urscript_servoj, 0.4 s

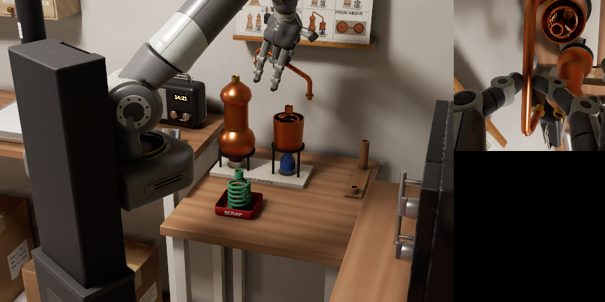R joints 30 42 58 94 -45 44 -168, 721 193 383, 35 33 -88, -91 -13 -41, 7, tips 0 -18 175, 30 97 176, 0 12 178, -30 96 176. Torso joints 854. Base. Camera -614 -1060 939, 60 68 -42, 74 -67 -2
servoj([0.5260, 0.7364, 1.0209, 1.6326, -0.7897, 0.7735, -2.9357])
rq_move(242)
set_thumb([0.000, -0.018, 0.175])
set_index([0.030, 0.097, 0.176])
set_middle([0.000, 0.012, 0.178])
set_ring([-0.030, 0.096, 0.176])
set_torso([0.854])
set_base([0.000, 0.000, 0.0000])

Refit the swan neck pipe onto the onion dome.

servoj([0.5204, 0.7762, 1.1208, 1.6833, -0.8784, 0.7923, -2.9251])
rq_move(255)
set_thumb([0.000, -0.001, 0.168])
set_middle([0.000, -0.014, 0.164])
set_torso([0.853])
set_base([0.000, 0.000, -0.0001])
